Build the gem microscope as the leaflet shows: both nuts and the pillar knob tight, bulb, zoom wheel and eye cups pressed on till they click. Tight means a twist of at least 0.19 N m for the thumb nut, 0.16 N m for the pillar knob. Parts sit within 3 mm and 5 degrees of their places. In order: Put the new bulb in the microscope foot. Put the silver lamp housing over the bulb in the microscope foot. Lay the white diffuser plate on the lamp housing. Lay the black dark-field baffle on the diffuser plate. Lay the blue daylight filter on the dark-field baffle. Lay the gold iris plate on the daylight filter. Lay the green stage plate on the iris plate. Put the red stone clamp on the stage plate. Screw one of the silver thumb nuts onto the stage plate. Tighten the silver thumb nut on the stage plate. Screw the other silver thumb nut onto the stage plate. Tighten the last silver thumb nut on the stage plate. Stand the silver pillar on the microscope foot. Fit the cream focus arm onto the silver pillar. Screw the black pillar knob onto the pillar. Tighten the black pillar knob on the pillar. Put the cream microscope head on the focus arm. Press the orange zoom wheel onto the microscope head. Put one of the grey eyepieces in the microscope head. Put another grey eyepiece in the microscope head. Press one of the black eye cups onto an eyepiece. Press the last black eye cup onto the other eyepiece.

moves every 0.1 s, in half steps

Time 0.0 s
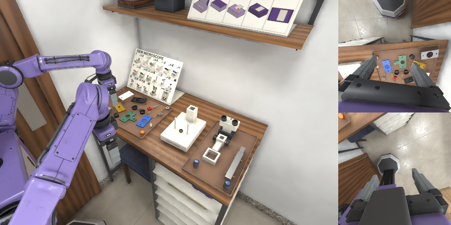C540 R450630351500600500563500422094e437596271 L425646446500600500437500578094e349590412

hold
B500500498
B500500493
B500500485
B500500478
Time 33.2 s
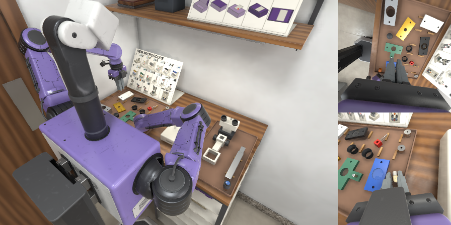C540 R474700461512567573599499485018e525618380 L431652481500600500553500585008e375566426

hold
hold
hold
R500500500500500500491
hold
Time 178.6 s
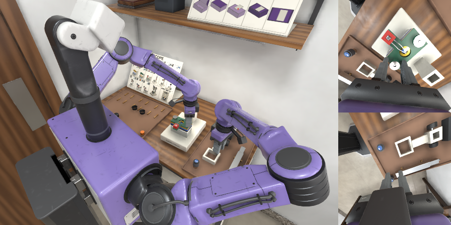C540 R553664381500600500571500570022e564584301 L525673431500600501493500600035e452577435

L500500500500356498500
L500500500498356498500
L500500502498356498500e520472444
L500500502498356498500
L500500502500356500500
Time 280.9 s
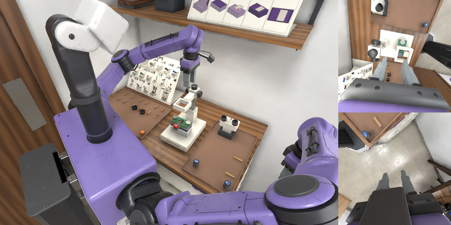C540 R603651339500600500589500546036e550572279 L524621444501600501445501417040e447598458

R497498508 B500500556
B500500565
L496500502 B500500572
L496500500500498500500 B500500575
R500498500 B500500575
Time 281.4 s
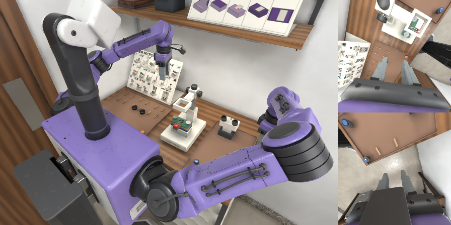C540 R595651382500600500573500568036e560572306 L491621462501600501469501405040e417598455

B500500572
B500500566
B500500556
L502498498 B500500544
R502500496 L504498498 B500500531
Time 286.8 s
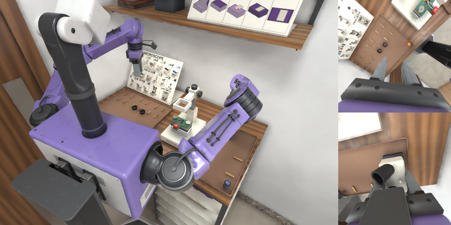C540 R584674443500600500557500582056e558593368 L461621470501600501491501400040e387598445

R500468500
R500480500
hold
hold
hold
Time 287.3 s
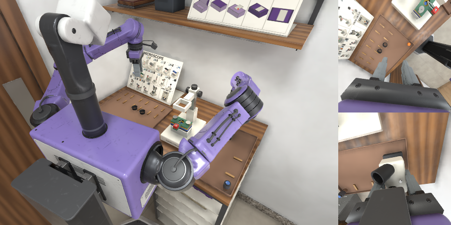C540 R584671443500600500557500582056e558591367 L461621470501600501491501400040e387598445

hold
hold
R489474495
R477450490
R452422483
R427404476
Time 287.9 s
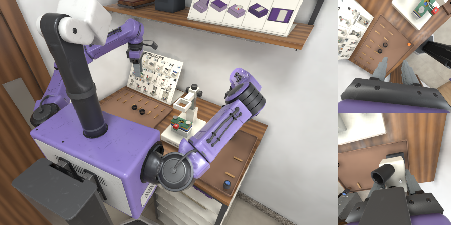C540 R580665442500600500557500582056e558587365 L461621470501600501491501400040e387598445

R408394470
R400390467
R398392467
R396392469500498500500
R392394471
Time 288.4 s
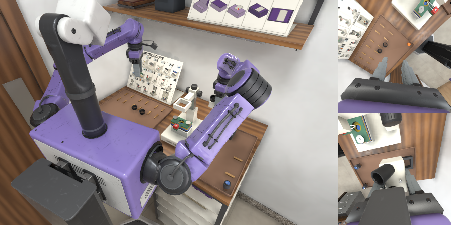C540 R563646436500600500557499582056e553570355 L461621470501600501491501400040e387598445

R389396476e462442464
R385400480
R382406485500498500500
R377414493
R371422502
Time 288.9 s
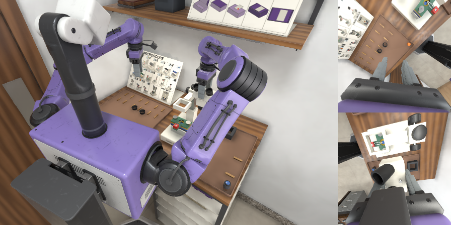C540 R539626433501600501556499583056e544560349 L461621470501600501491501400040e387598445

R371438514500498500500
R376454524
R398478525500498500500
R428498522
R459510514
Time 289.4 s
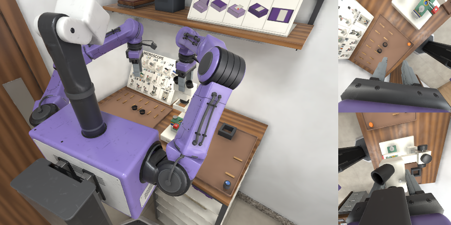C540 R519620436501600500555499584056e532555353 L461621470501600501491501400040e387598445

R481512506
hold
R496502498
R498498498
hold
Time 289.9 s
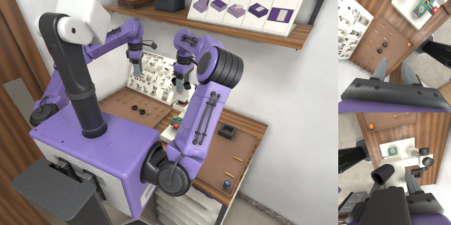C540 R517623437500600501555499584056e531556355 L461621470501600501491501400040e387598445

hold
hold
hold
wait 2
R498494496
hold
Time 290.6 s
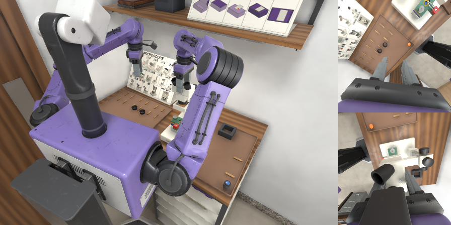C540 R517623437501600501555499584056e531556355 L461621470501600501491501400040e387598445

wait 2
R498496496
R497502494502502500500
R497514494
R500526496
R500528496
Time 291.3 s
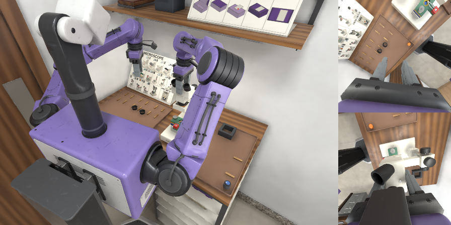C540 R516625437501600502556498583056e532556354 L461621470501600501491501400040e387598445

R500526498
R500520498
R498514498
R498514498
R498518498
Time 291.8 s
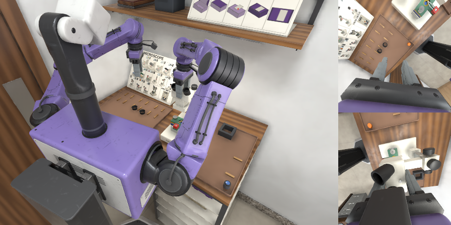C540 R517630437501600501556499583056e532556355 L461621470501600501491501400040e387598445

R500528498
R500534498e511510509
R500534498
R500528498
R500520500
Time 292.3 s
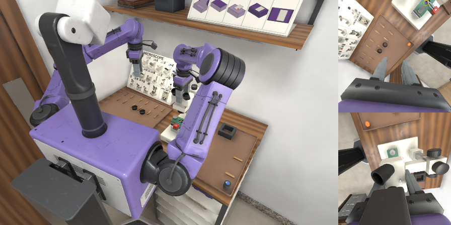C540 R517637437501600501556498583056e534558357 L461621470501600501491501400040e387598445

R500512500
hold
hold
hold
R500502498500500500514 L499506492500482500503
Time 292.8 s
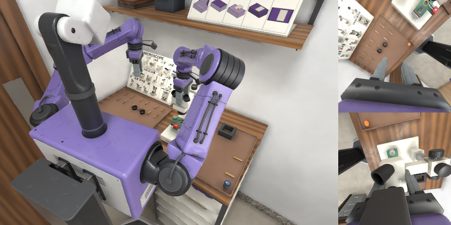C540 R517639437501600501556499583056e534559358 L461621470501600501491501400040e387598445

R500500498502500500508 L498516484500460500500
R500494498 L499538476500436500495
R500480500 L501560470500420500500
R500456500 L500578466500410500500e474518501
R500432498 L498586466500406500500
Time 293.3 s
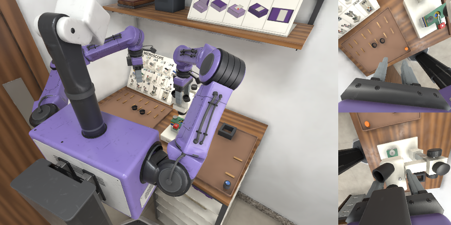C540 R517637437501600502556498583064e534558357 L461629465500600501531501405038e384599444

R506410485 L498588464500406498500
R517404468 L498588464500406498500
R537434438498500500500 L498588464500406498500
R559474409 L500588464498406500500e484516500
R574510389e563498397 L500588464498404500500e488518501
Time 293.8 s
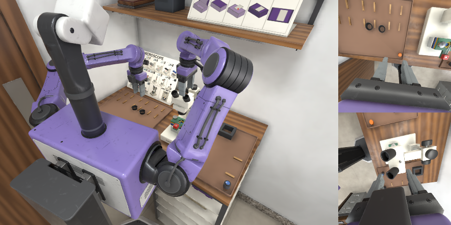C540 R521622429501600502556498583064e536554346 L461647459500600501582500443038e379602444

R582526380e588520388 L502588464498404500500e490518501
R581532377e610548385 L502588464500404500500e492514501
R579534375e620576384 L500588464500406500500e496514500
R579536375496500500500e620602382 L498588464500406500500e498514502
R579536377e612626385 L498588464500406500500e502514502
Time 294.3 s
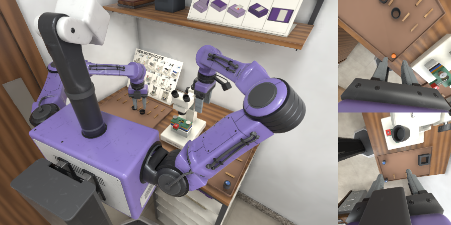C540 R538627406500600502556499583064e556563323 L461664452500600500600500505038e378605445

R578536383e601646390 L500588464500404500500e504516504
R573534392e582656403 L500588466500404500500
R557534413e560642427 L500588466500406500500
R539534437e539616451 L499588468500410498500
R522530463e521576476 L499576472500428498500
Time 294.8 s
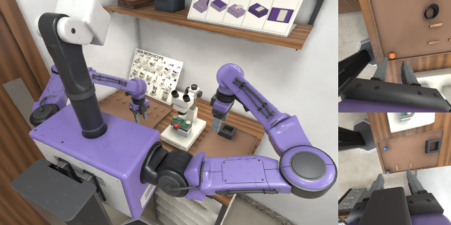C540 R551634386500600501556499583064e573591305 L461682445500600500576500564038e380608445

R510524481e511546489 L498562482500448498500
Re506522497 L499544490500468500500
L497528494
L500516496
L500506498
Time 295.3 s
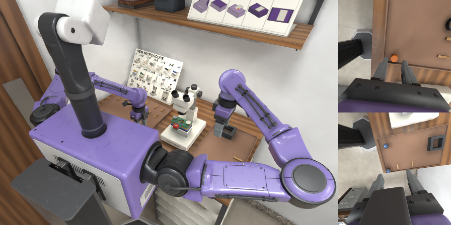C540 R552637384500600500556500583064e574597304 L461691442500600500559500581038e381611446

R500500500
hold
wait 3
R502502502
hold
hold
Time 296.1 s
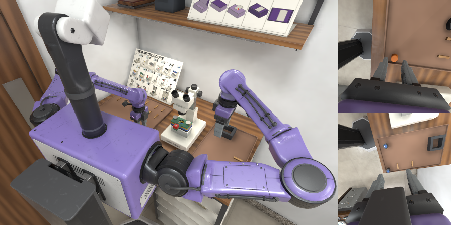C540 R553637384500600500556500583064e574597304 L461691442500600500559500581038e381611446

hold
hold
L500514498500500498500
L502530498
L502546498
L502550498
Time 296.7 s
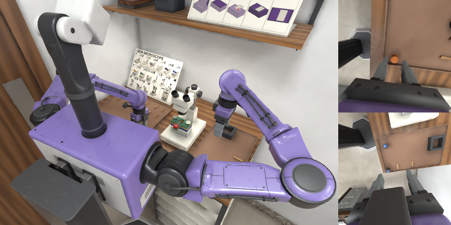C540 R553637384500600500556500583064e574597304 L461695442500600500559500581038e382613446

L500546498
L500536500
L500524500
L500516500
hold
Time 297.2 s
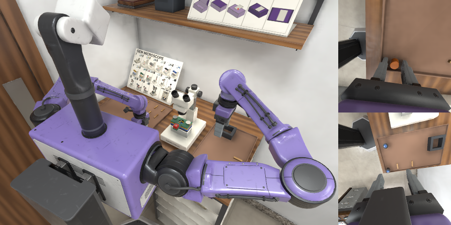C540 R553637384500600500556500583064e574597304 L461701442500600500559500581038e383616446

hold
L500502500
L500502500500500500462
hold
hold
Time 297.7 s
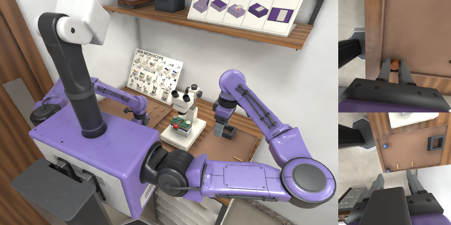C540 R553637384500600500556500583064e574597304 L461702442500600500559500581023e383616447

L500500500
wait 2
L500498500
L500490500e492504499
L500480500e492498501
L500464500
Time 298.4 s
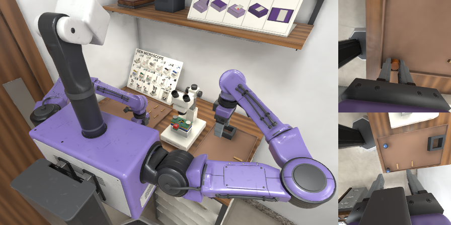C540 R553637384500600500556500583064e574597304 L461701442501600500559500581023e383616446

L500452500
L500450500
L500456498
L498468500
L500478500
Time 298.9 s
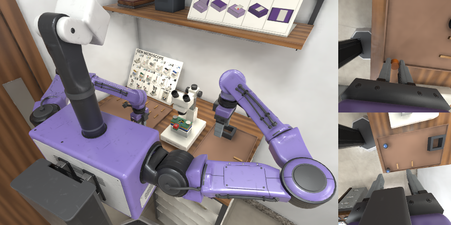C540 R553637384500600500556500583064e574597304 L461692442501600500559499581023e381612446

hold
L500494500
hold
hold
hold
L500478500
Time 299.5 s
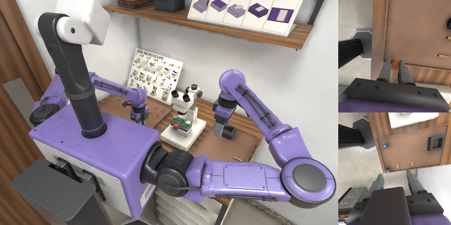C540 R553637384500600500556500583064e574597304 L462691442501600500559500581023e381611446

L500452500e494480497
L504416500e493466495
L510390499
L522374500
L532368499
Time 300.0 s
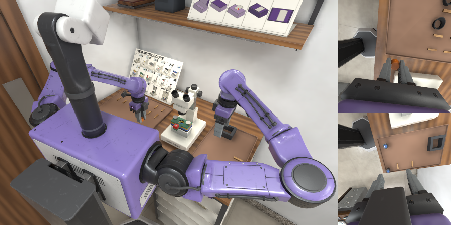C540 R553637384500600500556500583064e574597304 L463676442501600500559499581023e380603445

L546368497498498500500e539434490
L556370496e547438489
L566374497e559436486
L572378496e569438482
L578382496500498500500e578440479
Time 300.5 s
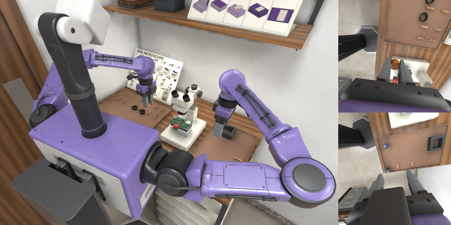C540 R553637384500600500556500583064e574597304 L475648442501600500558500582023e390590443

L586386495e586444475
L592394494e595448470
L600400493500498500500e603456463
L608412494e612466458
L616422493e623476450
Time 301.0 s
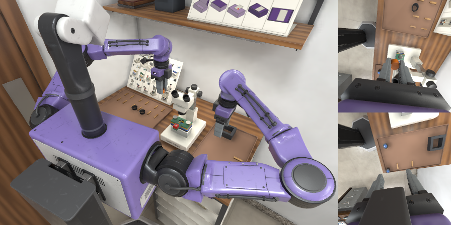C540 R553637384500600500556500583064e574597304 L494628441500600499557501582023e409580437

L624440495502498500500e632490441
L626460492e636506435
L610490494502496498500
L586518495
L554538498502498498500
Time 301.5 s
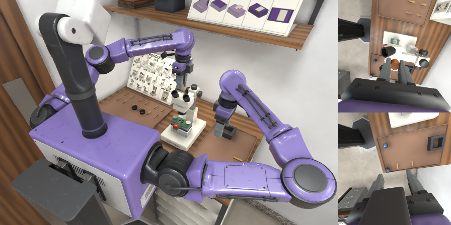C540 R553637384500600500556500583064e574597304 L516623440500600499555501583023e433581426

L528544501
L511538505
L502528502
L500516502
L500510500
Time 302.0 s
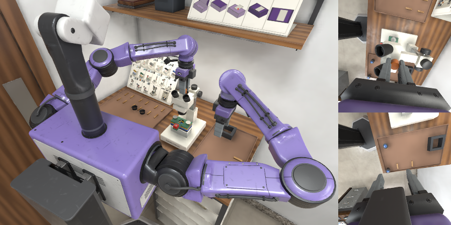C540 R553637384500600500556500583064e574597304 L518629440500600500555500583023e436584425

hold
hold
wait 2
L500502498
L500506496
L500508496502500498500
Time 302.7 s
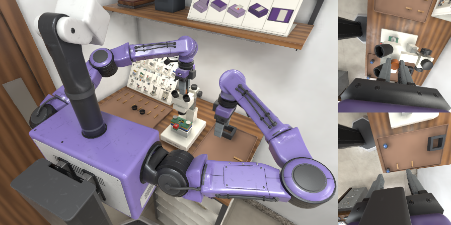C540 R553637384500600500556500583064e574597304 L518630440500600500555500583023e436585425

L500510496
L500512498
L498514500
L500516500
L500516500
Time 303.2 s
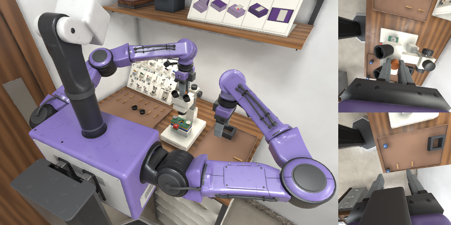C540 R553637384500600500556500583064e574597304 L518632440501600501555499583023e435585426

L500516500
L498516500
hold
R500500502
hold
L500514500
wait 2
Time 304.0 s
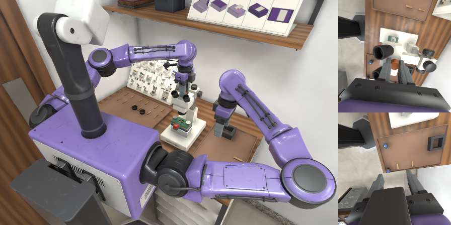C540 R552637384500600500556500583064e574597304 L518633440502600501555498584023e435585427

L500508500
L500504500e502506502
L500500500e502506502
L500498500
L500496500
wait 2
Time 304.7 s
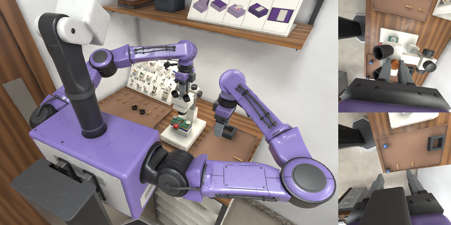C540 R553637384500600500556500583064e574597304 L519633440501600501555499583022e435586427

hold
R505508489494514499480e502506502 L498498500500500500515
R512522481488532497500e506518501 L498496500500500500507
R519550468479552494500e509530505 L498490500
R526578461475568491500e510540503 L500480500
R529598455471578489500 L500456500
